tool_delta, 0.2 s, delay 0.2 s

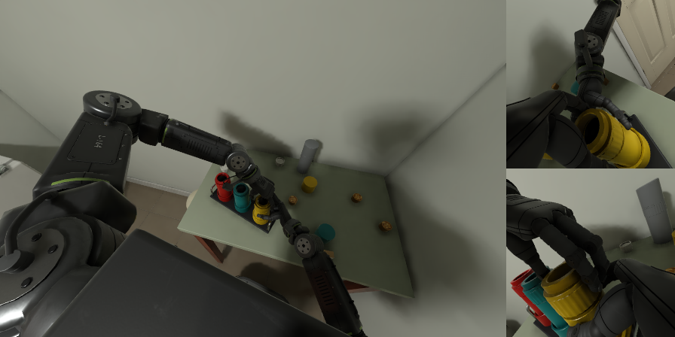R 36 584 276, -89 34 29, 31 0 95, 51, tips 14 6 105, 20 70 105, 5 70 105, -8 35 47, -18 35 43. L 33 543 280, -2 100 2, -90 -2 43, 68, tips 12 1 105, 20 -79 105, 5 -79 105, -8 -34 55, -18 -33 50. Base. Head 23 52. Camera 676, 0 78 62, 100 0 0

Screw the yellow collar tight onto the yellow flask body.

R500500500500500500485t503529495i499486498m500487497r500500500l501499501 L503496497502502407500t500500500i500500500m500500500r500501500l500500501 B500500500
